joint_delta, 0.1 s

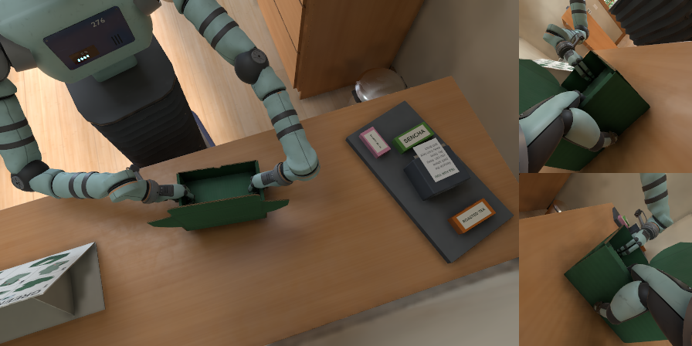R joints 39 26 -40 99 67 -71 2, 480 -16 23, 16 5 -99, 37 92 10, 4, tips 12 33 103, 18 49 104, 3 50 104. L joints 67 32 -50 31 143 -106 -73, 564 199 18, -4 -12 -99, 32 94 -12, 4, tips 10 -29 104, 17 -45 105, 4 -46 104. Torso joints 249. Base. Camera 842 67 983, -31 15 -94, 51 86 -3

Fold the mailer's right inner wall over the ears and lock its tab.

R473495487533399527487496t501515494i499490496m500496499 L500498500497500500498496t504485495i500512494m500506497 B500500500
